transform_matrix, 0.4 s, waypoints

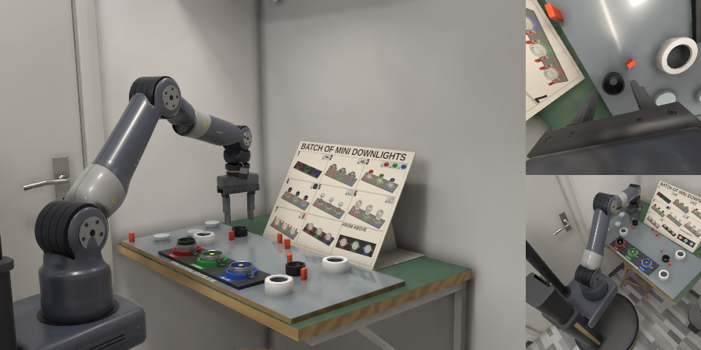R 636 48 66, 0 0 -100, -93 37 0, 62. Base. Camera -649 -1051 453, 78 61 -16, 61 -79 -3
matrix: -0.368 -0.930 -0.002 0.636 -0.930 0.368 0.000 0.048 0.001 0.002 -1.000 0.066; gripper: 0.062
base: 0.000 0.000 0.000

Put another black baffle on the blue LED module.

matrix: -0.368 -0.930 -0.002 0.635 -0.930 0.368 0.000 0.049 0.001 0.002 -1.000 0.039
